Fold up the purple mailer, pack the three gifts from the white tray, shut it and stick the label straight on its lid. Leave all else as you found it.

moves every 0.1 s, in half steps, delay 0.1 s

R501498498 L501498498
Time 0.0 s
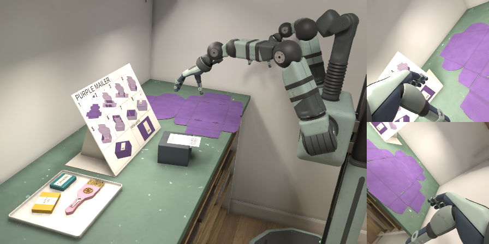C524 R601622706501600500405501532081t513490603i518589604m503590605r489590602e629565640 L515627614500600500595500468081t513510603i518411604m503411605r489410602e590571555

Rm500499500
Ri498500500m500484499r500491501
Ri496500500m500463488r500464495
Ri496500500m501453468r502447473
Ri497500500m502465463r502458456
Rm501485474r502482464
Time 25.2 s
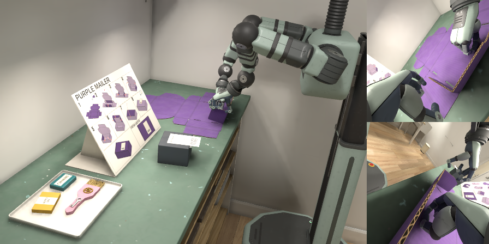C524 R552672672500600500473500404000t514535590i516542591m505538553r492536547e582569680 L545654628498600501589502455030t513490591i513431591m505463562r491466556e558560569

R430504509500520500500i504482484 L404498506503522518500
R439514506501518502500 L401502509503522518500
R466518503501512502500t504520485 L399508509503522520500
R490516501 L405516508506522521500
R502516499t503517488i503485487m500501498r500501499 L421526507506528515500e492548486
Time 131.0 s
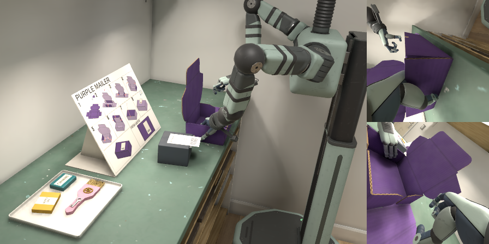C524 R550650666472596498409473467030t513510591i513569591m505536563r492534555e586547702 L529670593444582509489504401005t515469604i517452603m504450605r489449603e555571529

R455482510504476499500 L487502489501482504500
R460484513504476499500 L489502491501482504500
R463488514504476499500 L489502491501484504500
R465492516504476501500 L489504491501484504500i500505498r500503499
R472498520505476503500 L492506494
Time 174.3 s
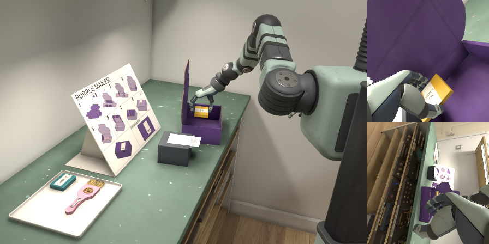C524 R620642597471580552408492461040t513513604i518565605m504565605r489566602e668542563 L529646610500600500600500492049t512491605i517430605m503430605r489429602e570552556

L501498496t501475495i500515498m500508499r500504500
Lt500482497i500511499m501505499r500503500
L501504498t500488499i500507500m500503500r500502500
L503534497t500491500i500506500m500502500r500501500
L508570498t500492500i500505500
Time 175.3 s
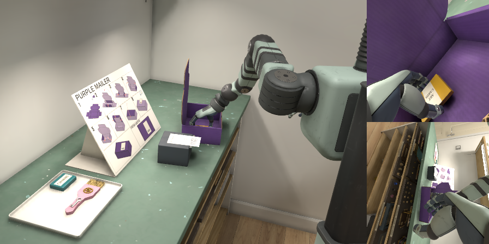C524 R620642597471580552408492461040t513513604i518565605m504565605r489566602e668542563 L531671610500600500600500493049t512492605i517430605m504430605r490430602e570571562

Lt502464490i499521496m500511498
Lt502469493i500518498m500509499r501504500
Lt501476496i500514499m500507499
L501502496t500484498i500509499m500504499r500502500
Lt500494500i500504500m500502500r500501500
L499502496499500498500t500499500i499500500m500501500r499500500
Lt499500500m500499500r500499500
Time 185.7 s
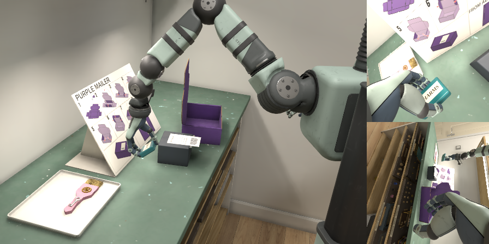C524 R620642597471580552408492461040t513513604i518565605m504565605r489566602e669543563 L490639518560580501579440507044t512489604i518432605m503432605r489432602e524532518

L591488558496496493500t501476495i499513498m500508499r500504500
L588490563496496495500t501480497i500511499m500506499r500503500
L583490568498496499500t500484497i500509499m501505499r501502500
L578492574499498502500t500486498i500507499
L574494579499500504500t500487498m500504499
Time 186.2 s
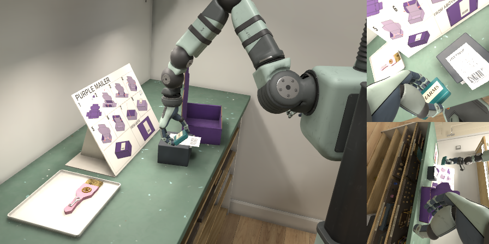C524 R620642596471580552408492461040t513513604i518565605m504565605r489566602e668543563 L510637535562579501578439511045t512489604i517432605m504432605r490432602e541526527

L568496583500500506500t500482497i500510499m500506499
L564498588503500510500t501474494i500514498m500508498r500503500
L557498592503500512500t502470493i500516498m500509498r500504500
L551500594504502513500
L543502596504502515500t501472493
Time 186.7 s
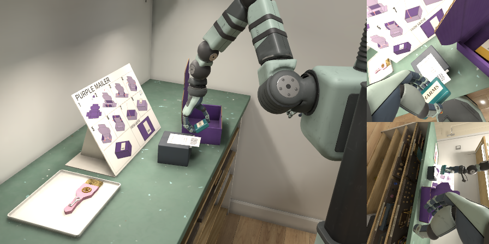C524 R620642597471580552408492461040t513513604i518565605m504565605r489566602e668542563 L528638563552585502585448510044t512489604i518432605m503432605r490432602e558526536

L538504600507502517500t501473494i499515498e558526538
L532504601508504521500t501476495i499513498m500508499
L526506603508506523500t501478496i500512499m500507499r500503499
L519508605508506523500t500481497i500511499
L512508605508504523500t500482497i500510499m501506499
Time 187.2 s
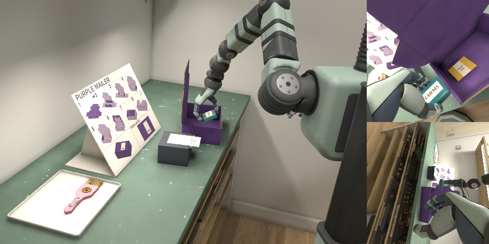C524 R620642597471580552408492461040t513513604i518565605m504565605r489566602e668542563 L534640589537593505593463504045t512489605i518432605m503432605r489432602e573535546

L506510606509504525500t500483497i500509499
L500510606511506526500r500502500
L495510603512508528500t501478496i500512499m500507499r500503500
L491512602512506528500t501475495i499514498m500508499
L487514605512506530500t501473494i499515498r500504500
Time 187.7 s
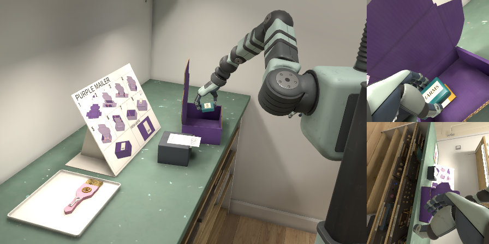C524 R620642597471580552408492461040t513513604i518565605m504565605r489566602e668542563 L534643619514598513599487496045t512489604i518432606m504432605r489432602e579553556

L487512597512506528500
L493506556507504517500t501474494i500514498m500508498
Lt501475495
hold
Lt501477496i500512499m500507499
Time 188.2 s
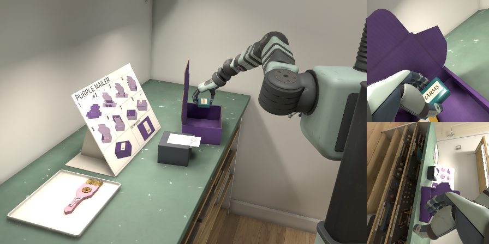C524 R620642597471580552408492461040t513513604i518565605m504565605r489566602e668542563 L532645633501598517600500493045t512489604i517432605m503432605r489432602e580566560

Lt500479496i500511499
Lt500480497m500506499
L498498499t500481497i500510499r501503500
L497498497
L497498497t501479496i500511498
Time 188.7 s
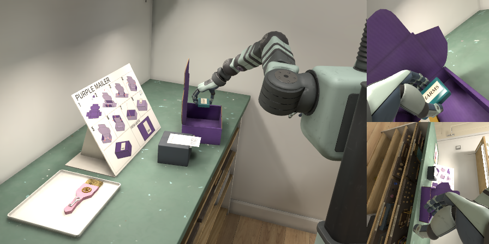C524 R620642597471580552408492461040t513513604i518565605m504565605r489566602e668542563 L532645633501598518600500493045t512489605i518432606m503432605r490432602e579566560

Lt501477495i500512498m501507498
Lt501476495i500513498
Lt501475495r500504499
L501520498m500508499
L503558497500502500500
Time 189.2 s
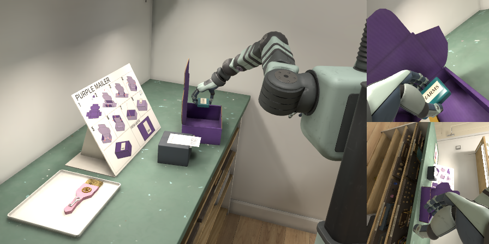C524 R620642596471580552408492461040t513513604i518565605m504565605r489566602e668542563 L532649633501598518600500493045t512489605i518432605m504432605r490432602e579567560

L503584497
L504592499t501477496i499512499m500507499r500503500
L504578499
L501558496
L501534496t501479496
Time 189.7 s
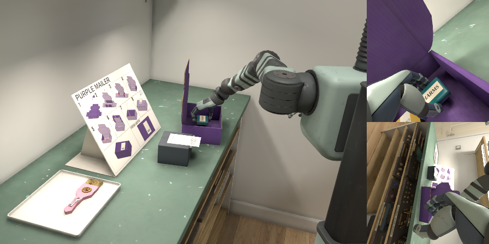C524 R620642597471580552408492461040t513513604i518565605m504565605r489566602e668542563 L532670633501598517600500492045t512489605i517432606m504432605r490432602e576585562

L501512496
Lt501477495i500512498
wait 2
Lt500488499i500506500m500504500r500502500
Lt500500501i500500501m500500501r500499500
Lt500501500i500499500m500499500
Lr500499500
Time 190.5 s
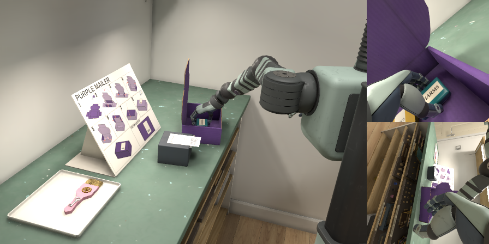C524 R620642596471580552408492461040t513513604i518565605m504565605r489566602e668542563 L532670633501598518600501492048t513492605i517431606m504432605r489431602e576587562

Lt500500499i500499500m500498500r500499500
Li500498500r500498500
Lt500504500i500495500m500493501r500494500
Lt500508500i500492500m500488501r500490500
Lt500509500i500492500m500485500r500488499
Lt500505500i500496500m500485500r500494500
Lm500489499r500499500
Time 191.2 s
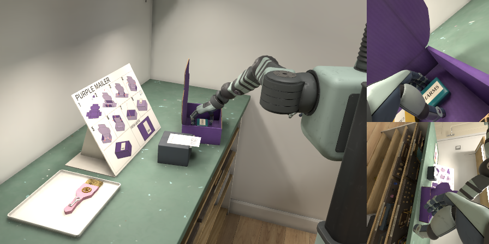C524 R620642596471580552408492461040t513513604i518565605m504565605r489566602e668542563 L533670633501598518600501492067t512501604i518421606m504420605r489419602e576587562

Lm500493500r500502500
Lt500499500
Lm499498501
Lm499500501
Lm499501501
L499478496m499502500
L499434496m499502500
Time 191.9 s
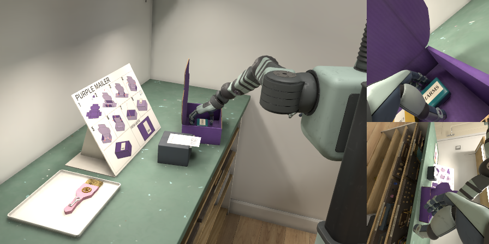C524 R620642597471580552408492461040t513513604i518565605m504565605r489566602e668542563 L532670633501598518600501492069t512500604i518421606m503416605r489421602e576585562

L502400493m500504500
L507396481499498498500m501504500e522412490
L512414459497494490500e522414483
L516442429493486481500m500502500e506412478
L518464408491482474500e486410473
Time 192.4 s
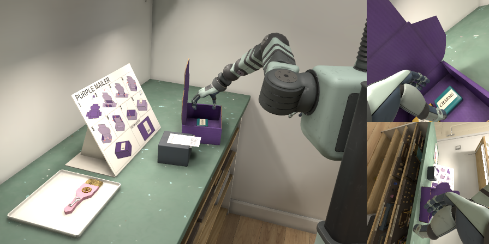C524 R620642596471580552408492461040t513513604i518565605m504565605r489566602e668542563 L535646625507598516600493498066t512500604i518421606m504421605r489421602e581559558

L516474398493480473500e477414469
L509480396493482475500
L502482394491486475500
L492484394492488477500
L481486395495488481500
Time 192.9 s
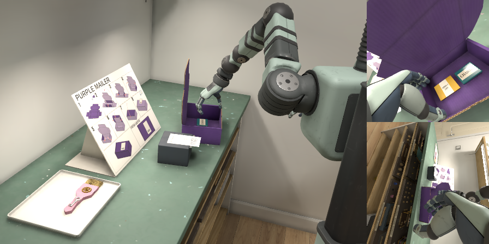C524 R620642596471580552408492461040t513513604i518565605m504565605r489566602e668542563 L537641599526596512595473513066t512500604i518421606m503421605r489421602e574537548

L473490395495490483500
L464492398494494485500
L456494400495496489500
L451496404496498493500
L448498411498500494500e459486478
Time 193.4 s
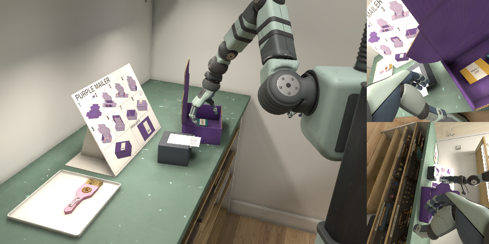C524 R620642596471580552408492461040t513513604i518565605m504565605r489566602e668543563 L526639569539592510589460521066t512500604i518421606m503421605r489421602e562527538

L441498415499502496500e457492481
L437502414498504499500e459500486
L434504419498506501500e458504491
L431506422499508502500
L429508422499510504500
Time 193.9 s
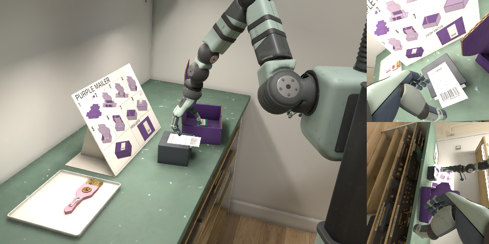C524 R620642597471580552408492461040t513513604i518565605m504565605r489566602e668542563 L510639549540591508589459518066t512500604i518421606m503421605r489421602e549526533

L428508427500510508500
L425508430501512510500
L425510430501514512500
L425512431501516512500
L422514434502516514500
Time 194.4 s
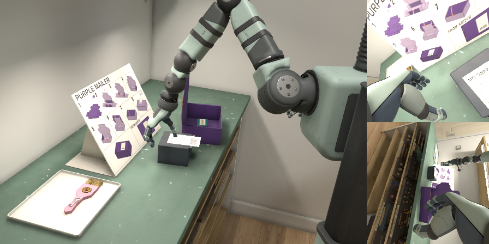C524 R620642596471580552408492461040t513513604i518565605m504565605r489566602e668543563 L489643529534594504594466507066t512500604i518421606m503421605r489421602e533530526

L422514436500516516500
L422516434500518516500
L423518438503520518500
L421518439503522520500
L421518439502522522500
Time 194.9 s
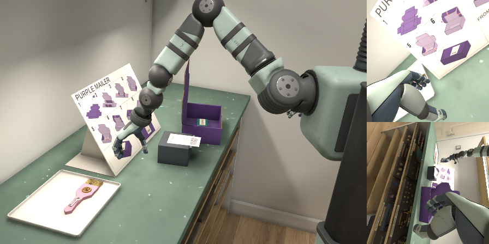C524 R620642596471580552408492461040t513513604i518565605m504565605r489566602e669543563 L463648510517598500598483487066t512500604i518421606m503421605r489421602e516539515

L421520439503522524500
L421522441503522524500
L441518452501518520500
L476506480
hold
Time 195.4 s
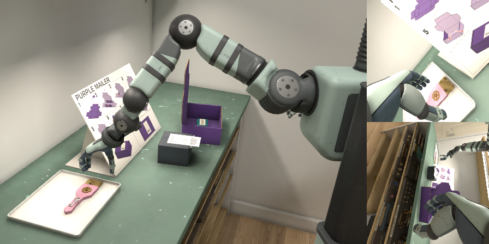C524 R619642596471580552408492461040t513513604i518565605m504565605r489566602e669543563 L445653497500600500595500470066t512500604i518421606m503421605r489421602e505550504

L504496501
hold
hold
L483526498500498500500
L467552501500494500500
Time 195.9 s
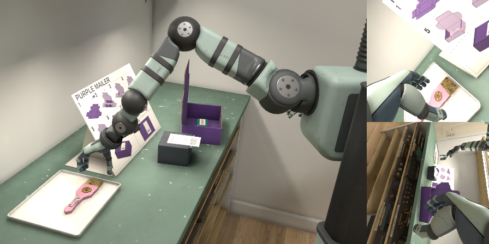C524 R620642596471580552408492461040t513513604i518565605m504565605r489566602e669543563 L444655498500600500596500471066t512500604i518421606m503421605r489421602e504552504

L467560501500492500500
L476552503500494500500
L488544501
L498534501
L504518499501500502500
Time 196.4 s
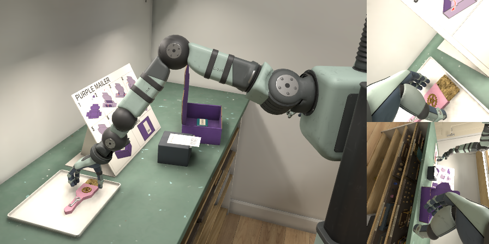C524 R620642597471580552408492461040t513513604i518565605m504565605r489566602e669543563 L438670498501600500597499475066t512500604i518421606m503421605r489421602e500564499

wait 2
L501498498
hold
Lt500496500i500501499m500504500r500504500
Lt500492500i500505499m500507500r500508500
Lt500490500i500508500m500510500r500510500
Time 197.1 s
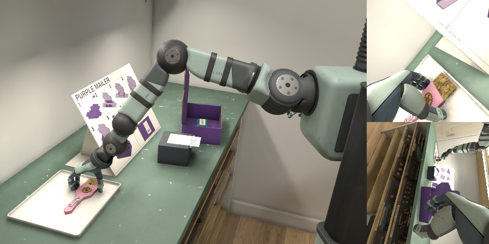C524 R620642596471580552408492461040t513513604i518565605m504565605r489566602e669543563 L438670498500600500597500475060t512496604i518424605m503425605r489425602e499565498

Lt500495500i500506500m500505500r500505500
Lt500496500i500506500m500505500r500504500
Lt500494500i500503500m500502500r500501500
Lt501478497i500511499m500506499r500503500
Lt503463490i500518497m500510498r500505500
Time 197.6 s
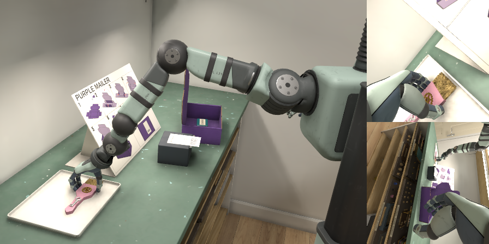C524 R620642596471580552408492461040t513513604i518565605m504565605r489566602e669543563 L438670498500600500597500475050t513492604i518430605m503430605r489430602e499565498

Lt503461488i499521496m501512497r500506500
Lt503461488i499523496m501514498
Lt502465490i500521497m501513498
Lt500471493i500517498m500510499r501505499
Lt499478496i500513499m500508499r501503500
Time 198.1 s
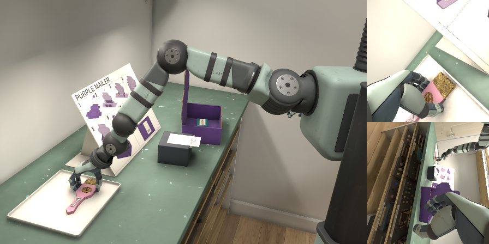C524 R620642596471580552408492461040t513513604i518565605m504565605r489566602e669543563 L438670498500600500597500475047t514490605i518430605m503430605r489431602e499565498

Lt498484498i500509499m500506499
Lt498488498i500507499m500505499r500502500
Lt498491499i500505500m500504500r500501500
hold
Lt499484498i500508499m500505499r500502500
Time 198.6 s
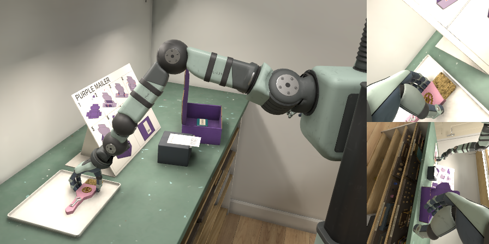C524 R620642596471580552408492461040t513513604i518565605m504565605r489566602e669543563 L438670498500600500597500475049t512492604i518431605m503430606r489430602e499565498

L502492499t501475496i500513499m500508499r500503499
L502462499t502467492i500517497m501510498r500505499
L507428502
L529420515498494494500t502469493i499516498
L551428527494486487500t502472494i499515498m500509498
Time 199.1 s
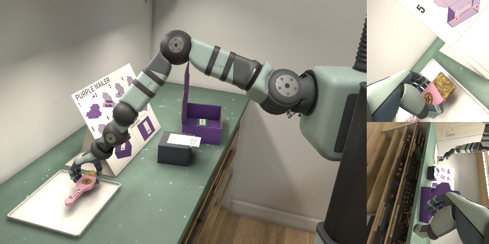C524 R619642596471580552408492461040t513513604i518565605m504565605r489566602e669543563 L441659500502600500597498477047t512491604i518431605m504430605r489431602e503555504

L569442539491482484500t501476496i499512499m500508499r501503500
L579454545489482482500t501481497i500510499m500507499
L584460549488482480500t500484498i500508499m500505499r500502500
L588464548489482482500t500487499i500507500
L588466548491482484500m500505499r500502500
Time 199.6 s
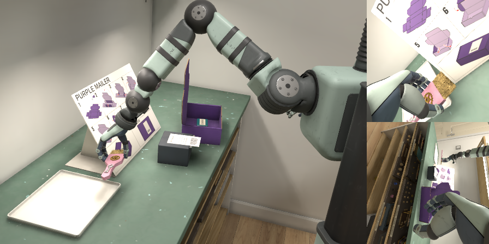C524 R620642597471580552408492461040t513513604i518565605m504565605r489566602e669543563 L462646512518598492598481495048t513491605i518431605m503430605r489430602e520538520

L587466551491482484500t500483498i500508499m500506499
L587468553491484484500t501475495i500513498m500508498r500503500
L587472553492486486500t502470493i499516498m500509498r500504500
L586474555492486488500
L584476558493488489500t501472494i499515498
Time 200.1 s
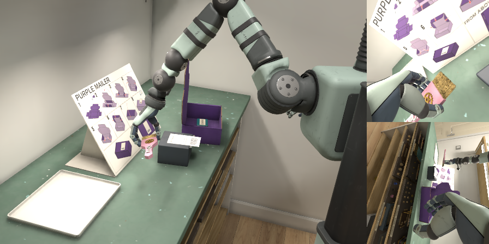C524 R620642597471580552408492461040t513513604i518565605m504565605r489566602e668543563 L489637529534593488594468513047t513490604i517430605m503430605r489431602e539529530

L582478558493490491500t500474495i500515498
L583480560496490493500t500478496i500513499m501508499
L582482565496492493500t499481497i500511499m501507499r501503499
L581486569496494495500t499484498i500509499m501506499
L576490572497496497500t499486498i500508499r500502500
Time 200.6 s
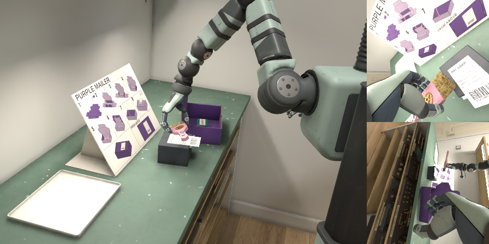C524 R620642596471580552408492461040t513513604i518565605m504565605r489566602e668542563 L511633547540591487591464522048t513491605i518431605m503430605r490431602e556525534

L572492573498496499500r500502500
L569496578501498502500t500481497i500509499
L564500582t500476496i500513499m500508499r500503500
L557502586504502505500t501473495i500514499m500509499r500504500
L552506591504504507500i499514498m500509498
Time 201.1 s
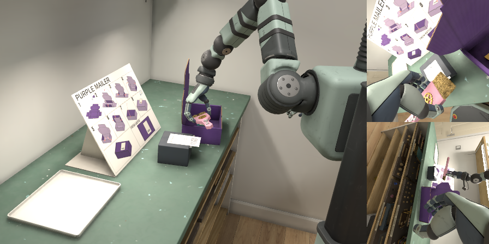C524 R620642596471580552408492461040t513513604i518565605m504565605r489566602e668542563 L529633570537592488592467522048t512491604i518431605m503430606r489431602e567528539

L544510594505506511500t501474495i499514498
L537512596506508513500t501475495i499513498
L528514600506512515500t501476496i500512499m500508499
L519518600509512516500t501477496i500511499m500507499
L511520599509514518500t501478497
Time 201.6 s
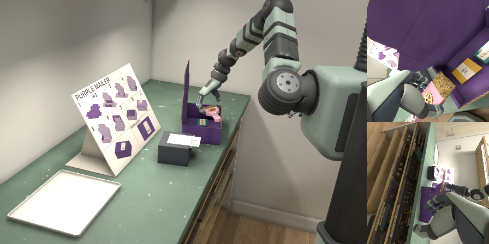C524 R620642597471580552408492461040t513513604i518565605m504565605r489566602e668542563 L536637595524596490596477513048t512491604i518431605m503431605r489431602e576540550

L504522598511516518500t500480497i500510499r501503499
L494522597511516518500m501506499
L487522597512516520500t500481497
L481524598512516522500
L481522590512516520500t500479497m500507499
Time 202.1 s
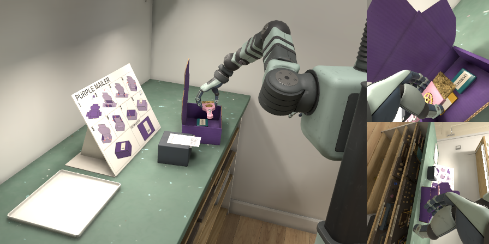C524 R620642597471580552408492461040t513513604i518565605m504565605r489566602e668542563 L534644623506600497600494497048t512491604i518431605m504430605r490431602e578562559

L488514553508510512500t501478497i499511499
hold
Lt501477496m500508498
L499496496502500501500i500512499
Lt501476495i500513498
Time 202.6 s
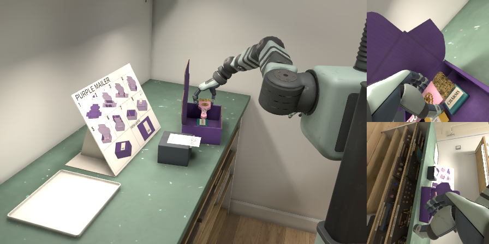C524 R620642596471580552408492461040t513513604i518565605m504565605r489566602e668542563 L533646631500600500600500492048t513491604i518431605m503430605r490431602e577570561

L499504498
L497532497t501476496
L495562495t501477496i500512499
L493574496t501479497i500511499
L493568498t501480497i500510499m500507498r499502500
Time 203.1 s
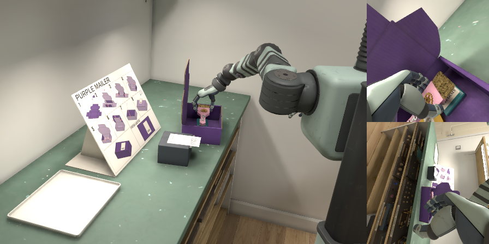C524 R620642597471580552408492461040t513513604i518565605m504565605r489566602e668542563 L532657631500600500600500492048t513491604i518431605m503430605r490431602e575580562

L497556497t500482498m500506499
L501538496t500483498i500509500
L501518496t500482498
Lt501479497i500511499m501507499
Lt501475495i499513498m501508498r501503500
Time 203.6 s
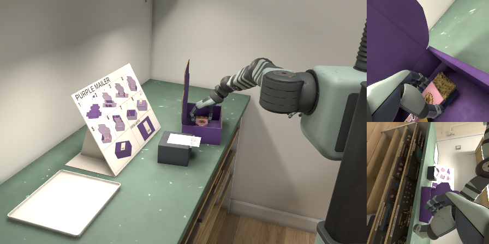C524 R620642596471580552408492461040t513513604i518565605m504565605r489566602e668542563 L532666631500600500600500492048t513491605i518431606m503431605r489431602e573589562

Lt501472494i499515498m501509498
Li499514498
Lt501474495i500513498r500503500
L502498493t501475496m500508499
Lt500478496i500512499m500507499
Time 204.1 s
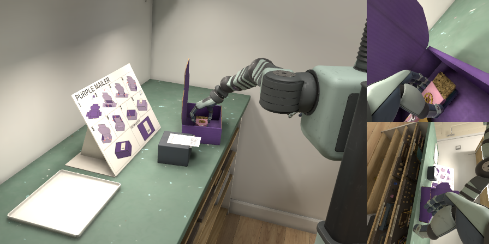C524 R620642597471580552408492461040t513513604i518565605m504565605r489566602e668542563 L532666631500600500600500492048t513491605i518431605m504431605r490431602e573588562

Lt500480497i500510499r500502500
Lt500482497i500509499m500506499
Lt500482498
hold
R500490494495502504500 Lt500491500i500504500m500503500r500501500
R498476486483508513500 Lt500499500i500499500m501500500r500500501
R499464480474512520500 Lt500500499m500499500r500499500
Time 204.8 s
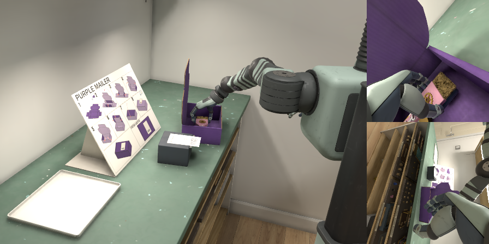C524 R619639595469582548408486464040t513513604i518565605m504565605r489566602e671541563 L532666631500600500600500492050t513492605i518430605m503430605r490430602e573588562

R498462478472512520500 Lt500500499i500499500m500499500
R498464478474512520500 Lt500501500i500499500m500499500r500499499
R498464478472512520500 Li500499500m500499500r500498500
R496462478472514520500 L499474496t500505500i500495500m500495500r500495500
R498464478474512520500 L501432496t500507500i500492500m500492500r500492500
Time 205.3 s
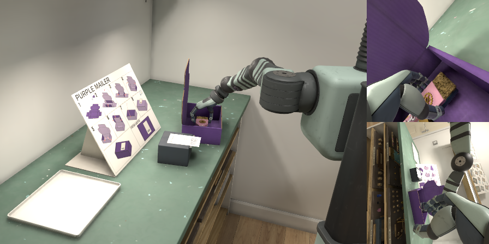C524 R618630589458585531409462483040t513513604i518565605m504565605r489566602e680539561 L532665631500600500600500492055t513495604i518427605m504427605r490427602e574586562

R498464478473512522500 L509402495501502498500i500494500
R498464478472512520500 L521398494504502493500t500503500m500497500r500496500
R498464478474512520500 L533408493508504483500
R498464478474514520500 L545418490512508476500e508402475
R497472482480510516500 L545424483515508473500
